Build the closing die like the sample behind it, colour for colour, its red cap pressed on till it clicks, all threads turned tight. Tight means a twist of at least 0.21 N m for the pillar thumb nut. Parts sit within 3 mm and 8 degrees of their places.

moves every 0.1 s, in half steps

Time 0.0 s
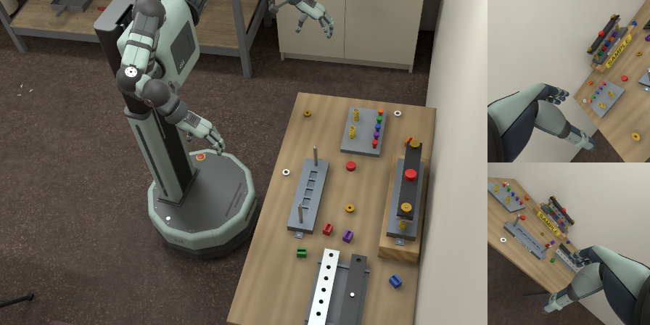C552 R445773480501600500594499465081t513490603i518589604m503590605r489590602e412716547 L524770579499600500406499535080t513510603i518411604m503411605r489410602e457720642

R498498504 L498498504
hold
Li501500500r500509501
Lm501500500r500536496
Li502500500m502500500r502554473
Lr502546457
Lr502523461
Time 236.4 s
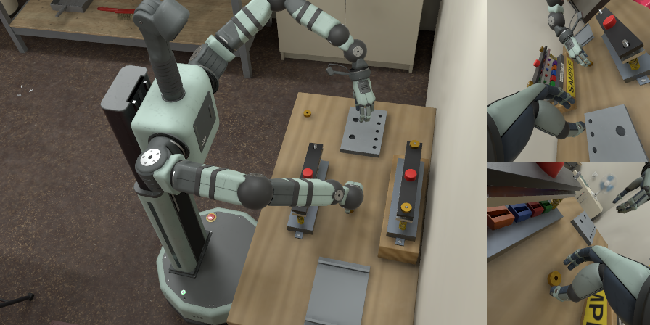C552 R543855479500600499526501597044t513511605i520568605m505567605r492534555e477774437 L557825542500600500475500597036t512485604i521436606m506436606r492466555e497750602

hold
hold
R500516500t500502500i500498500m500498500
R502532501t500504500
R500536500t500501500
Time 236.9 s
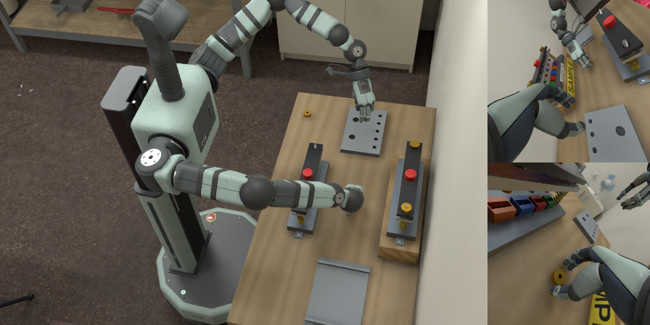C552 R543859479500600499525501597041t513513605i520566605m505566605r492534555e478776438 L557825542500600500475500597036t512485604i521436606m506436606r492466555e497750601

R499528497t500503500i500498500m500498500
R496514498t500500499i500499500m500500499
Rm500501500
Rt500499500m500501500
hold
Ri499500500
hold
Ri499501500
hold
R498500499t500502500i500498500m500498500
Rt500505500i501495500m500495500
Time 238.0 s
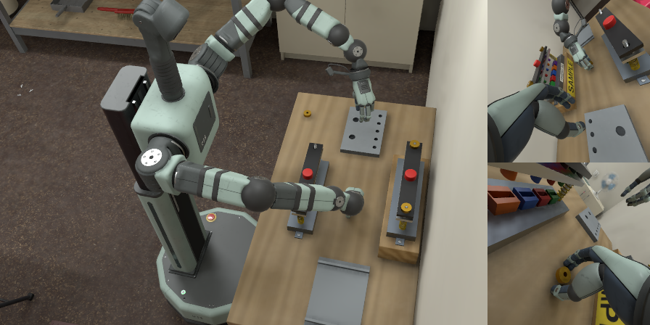C552 R543862479500600500525500597040t513513605i519566605m505566605r492534555e479779439 L557825542500600500475500597036t512485604i521436606m506436606r492466555e497750601

Rt500505500m500492500
Rt500505500i500495500m500495500
Rt500505500i500495500m500495500
Rt500505500i500495500m500497500
Rt500505500m500497500
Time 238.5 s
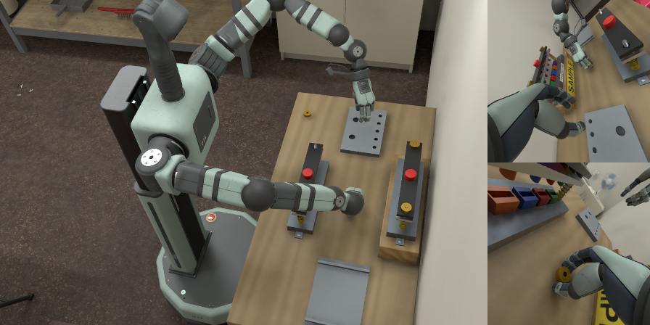C552 R544862479500600500526500597027t513518605i520559605m505558605r492534555e479779439 L557825542500600500475500597036t512485604i521436606m506436606r492466555e497750601

Rt500506499
Rt500511498i499495499m500495499r500500498
Rt501513496i499494498m500494498
R496498500t501510497r500500497
R494478499502494501500t500509498i499495499
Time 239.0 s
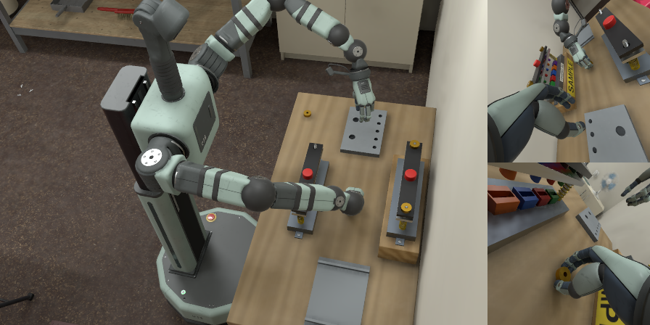C552 R543862479500600499525501597021t513522604i520556605m505556605r492534553e479779439 L557825542500600500475500597036t512485604i521436606m506436606r492466555e497750601

R490452497503488499500t500507499i499496500m500496499r500500498
R479434493501478498500t500506499i500497500r500500498
R463426488500470500500r500500498
R454428485500466500500t500505499i500498499m500497499r500501498
R449434485500464500500t500504499m500498499
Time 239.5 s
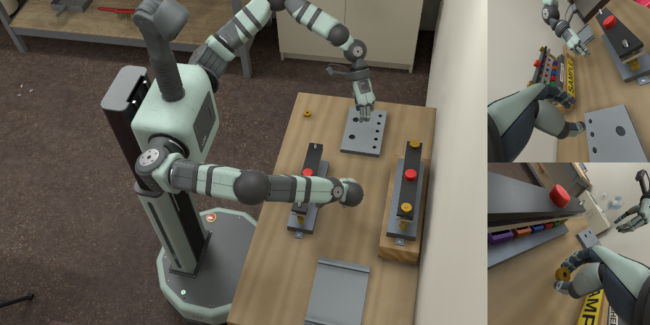C552 R537846477500600500503500600022t513521605i520556606m506556605r492534550e475766436 L557825542500600500475500597036t512485604i521436606m506436606r492466555e497750602

R448440482500464500500r500501500
R446446483500464500500t500503500r500500501
R444452482500464500500t501504499r500500502
R442454481500464500500t501505499m500497499r500500501
R444458482500464500500t501506499
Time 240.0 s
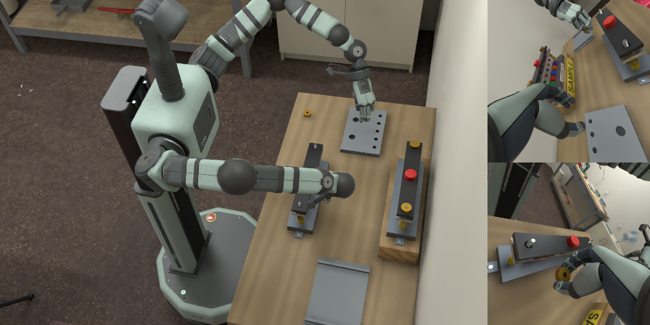C552 R522832472501600500469500595022t513521605i520556605m506556605r492535551e468752434 L557825542500600500475500597036t512485604i521436606m506436606r492466555e497750601

R446464483500466500500t500505499
R447472484502466501500e483474502
R447478484501464503500e487476507
R454488485499464502500e493478514
R461498489498468499500e499482520
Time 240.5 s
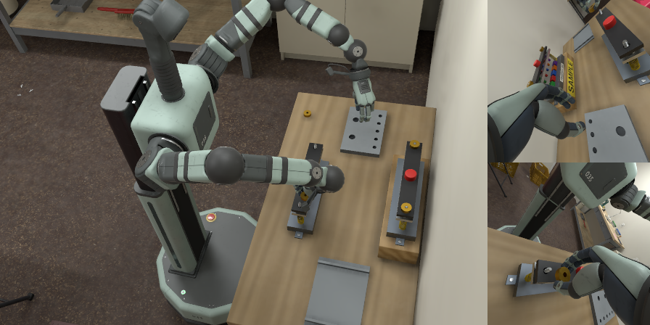C552 R508825467500600500439500579022t513521605i520556605m506555605r492535551e463742435 L557824542500600500475500597036t512485604i521436606m506436606r492466555e497750601

R474508493500476500500e505492521
R487512495500484500500e511502517
R495510497500492500500
hold
hold
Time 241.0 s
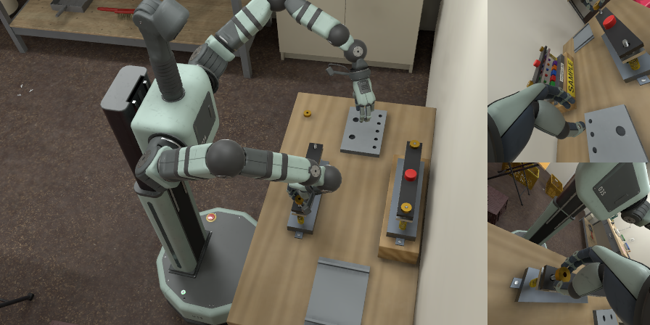C552 R505827466500600500429500571022t513521605i520556605m506555605r492535551e464741438 L557825542500600500475500597036t512485604i521436606m506436606r492466555e497750601

R496498500
hold
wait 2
R496500498498500499500
R494502499497500496500
R493504501
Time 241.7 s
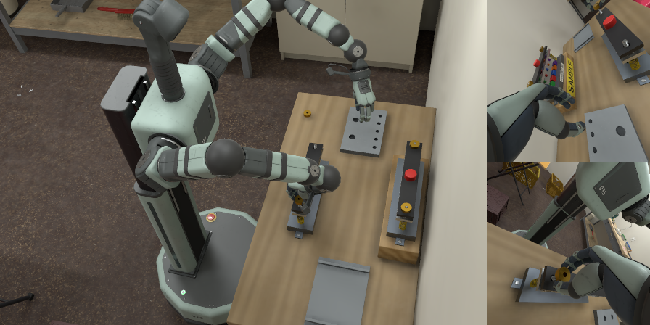C552 R505828466501600499429501571022t513521605i520556605m506555605r492535551e464740439 L557825542500600500475500597036t512485604i521436606m506436606r492466555e497750601

R496508500
R498510499
R498510499
R498508499
R496506500
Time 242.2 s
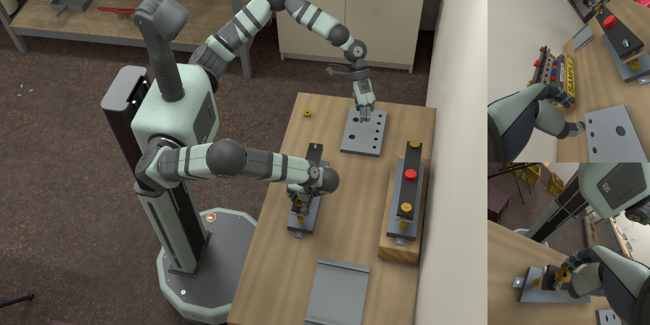C552 R504830466502600499429502571022t513521605i520556605m506555605r492535551e464741439 L557825542500600500475500597036t512485604i521436606m506436606r492466555e497750601

hold
hold
hold
R498504499
R498506499
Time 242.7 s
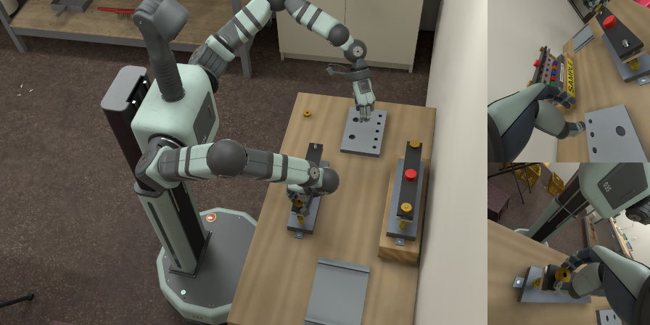C552 R504831466502600499429502571022t513521605i520556605m506555605r492535551e465742439 L557825542500600500475500597036t512485604i521436606m506436606r492466555e497750601

R496506498
R496504498
hold
Rt502505499
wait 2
Rt501506499m499497499 L487502507500492500500t501502500i499498499m500499499
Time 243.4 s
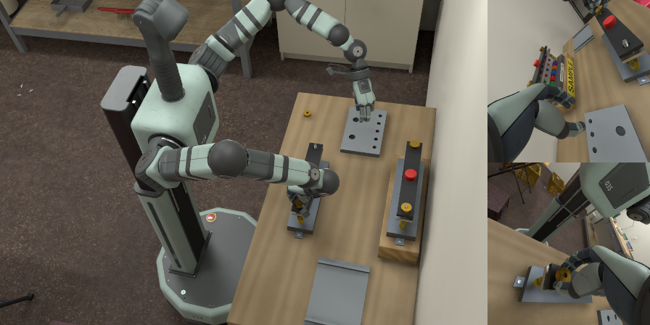C552 R505832466502600499429502571022t513521605i520555605m506555605r492535551e465742439 L557825542500600500475500597036t512485604i521436606m506436606r492466555e497750601

L476506519500482500500
R496500500r500500499 L456516541500472500500m500499500
L437524560500466500500t500501500i500499500
L427530571500464500500
Rt501506499i500498500 L425532571500466500500
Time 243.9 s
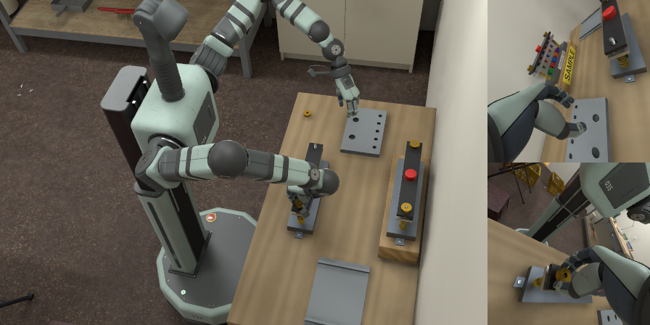C552 R504832466502600499429502571022t513521605i520555605m505555605r492535550e465742439 L545830554500600500451500587039t513486604i520434605m506435605r492466555e485752618

Rt501507499 L425536571500468500500e431554581
Rr500500499 L429536567502468501500e431574577
L444528552502474501500
Rt501506499m500498500 L458522537500482500500e452594545
Rt500505499i499500500m500499500 L466520527500486500500
